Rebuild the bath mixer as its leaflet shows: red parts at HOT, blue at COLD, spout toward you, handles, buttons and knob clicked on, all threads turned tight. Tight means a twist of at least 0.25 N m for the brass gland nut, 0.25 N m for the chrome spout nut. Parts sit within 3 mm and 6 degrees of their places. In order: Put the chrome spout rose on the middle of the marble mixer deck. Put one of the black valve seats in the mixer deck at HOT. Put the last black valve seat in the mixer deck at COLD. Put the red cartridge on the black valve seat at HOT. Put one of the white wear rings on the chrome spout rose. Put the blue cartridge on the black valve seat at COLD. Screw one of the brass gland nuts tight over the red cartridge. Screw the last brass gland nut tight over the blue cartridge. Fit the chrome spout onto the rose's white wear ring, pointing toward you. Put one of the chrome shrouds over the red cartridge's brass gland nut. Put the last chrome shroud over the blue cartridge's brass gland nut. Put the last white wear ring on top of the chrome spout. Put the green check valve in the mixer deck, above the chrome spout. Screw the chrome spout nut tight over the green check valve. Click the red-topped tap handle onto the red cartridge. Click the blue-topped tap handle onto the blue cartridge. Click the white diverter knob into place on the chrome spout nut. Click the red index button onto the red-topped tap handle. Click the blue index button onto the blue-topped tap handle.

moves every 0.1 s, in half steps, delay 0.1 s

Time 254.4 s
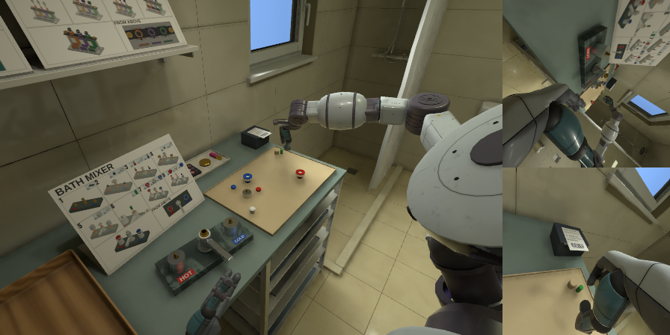C533 R541657533500600500490500599019t524530633i525585636m508554593e646585457 L485631335551447568502422437119t521514652i530370654m506370654e522705211

R488546541i500496500
R491550530t500502500
R495544516t500503500
R499532507t500499500
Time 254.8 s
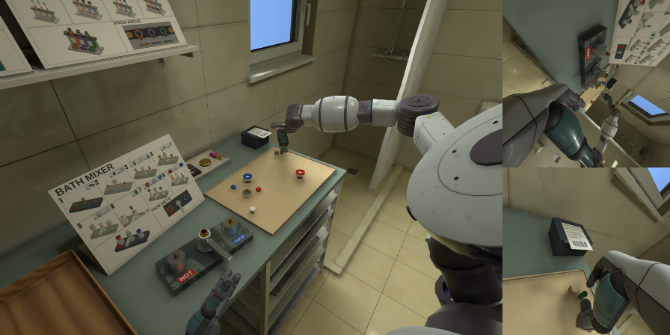C533 R538666540501600499490501599015t524532633i526581636m508554593e640588458 L485631335551447568502422437119t521514652i530370654m506370654e522705211

R501520502t500501499i501498499m500500498
Rt499501500i500500499m500500501
R500504500t500501500i500499500m500500501
Rt500501500i500499500m500500499
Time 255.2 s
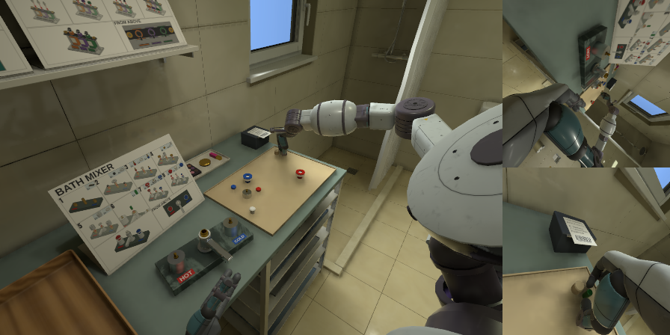C533 R539669541500600500490500599013t524534633i526580635m508554592e639589458 L485631335551447568502422437119t521514652i530370654m506370654e522705211

Rt500501499m500499496
Rt500502500i500501500m501500500
Rm500500502
Ri500498500
